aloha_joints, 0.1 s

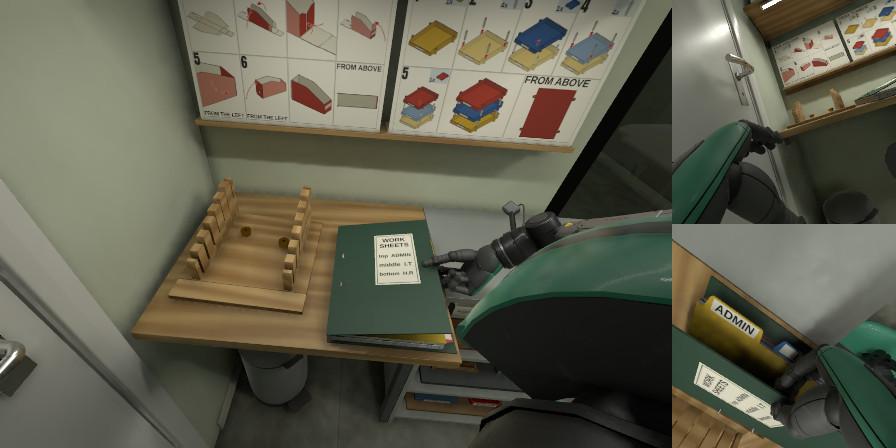R joints 58 112 -101 100 -15 42 -114, 309 -486 886, 69 70 -16, -10 -12 -99, 0, tips 16 39 124, 24 52 124, 8 52 124, -10 43 56, -22 41 51. L joints -48 14 15 105 133 -62 -110, 218 199 780, 44 -68 -59, -62 25 -75, 96, tips 15 12 123, 21 -106 124, 4 -106 125, -13 -107 122, -28 -104 102. Torso joints 289. Base. Head -38 36. Camera 103 -54 1354, 59 -49 -64, -61 -79 5
[-0.833, 0.242, 0.265, 1.831, 2.329, -1.078, -1.916, 1.00, 0.015, 0.012, 0.123, 0.021, -0.106, 0.124, 0.004, -0.106, 0.125, -0.013, -0.107, 0.122, -0.028, -0.104, 0.102, 1.013, 1.956, -1.762, 1.742, -0.261, 0.728, -1.997, 0.00, 0.016, 0.039, 0.124, 0.024, 0.052, 0.124, 0.008, 0.052, 0.124, -0.010, 0.043, 0.056, -0.022, 0.041, 0.051, 0.289, 0.000, 0.000, 0.000, -0.660, 0.636]

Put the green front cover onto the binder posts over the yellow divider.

[-0.833, 0.242, 0.265, 1.830, 2.329, -1.078, -1.916, 1.00, 0.015, 0.012, 0.123, 0.021, -0.106, 0.124, 0.004, -0.106, 0.125, -0.013, -0.107, 0.122, -0.028, -0.104, 0.102, 0.826, 1.979, -1.556, 1.824, -0.503, 0.641, -1.724, 0.00, 0.017, 0.058, 0.115, 0.022, 0.045, 0.122, 0.006, 0.042, 0.119, -0.010, 0.042, 0.056, -0.021, 0.041, 0.051, 0.289, 0.000, 0.000, 0.000, -0.659, 0.636]
